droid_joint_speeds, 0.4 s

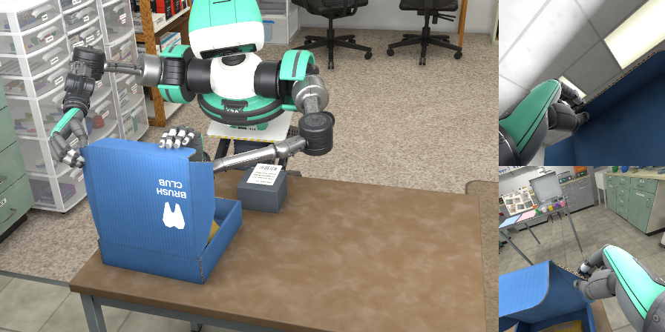R joints 140 46 -106 80 85 -42 91, 774 -170 284, 38 67 -64, 86 -51 -1, 0, tips 16 40 124, 21 53 125, 6 52 124, -12 51 120, -28 51 109. L joints 103 24 -90 82 -62 -74 117, 757 41 320, 97 2 22, 22 0 -98, 0, tips 16 -44 124, 21 -58 126, 5 -59 125, -13 -59 120, -27 -64 109. Torso joints 78. Base. Camera 1814 587 926, -83 -27 -49, -29 96 -5

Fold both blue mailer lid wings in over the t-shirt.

[-0.01, 0.00, 0.00, 0.00, 0.00, 0.01, 0.00, 1.00, 0.002, 0.001, -0.004, -0.001, 0.003, 0.000, 0.000, -0.003, -0.003, 0.000, 0.000, 0.000, 0.000, 0.000, 0.000, 0.11, 0.16, 0.14, 0.40, 0.61, 0.17, -0.46, 0.93, -0.003, 0.011, 0.001, 0.000, -0.013, 0.001, 0.000, -0.015, 0.002, 0.000, -0.013, 0.001, 0.001, -0.010, 0.000, 0.002, 0.000, 0.000, 0.000]
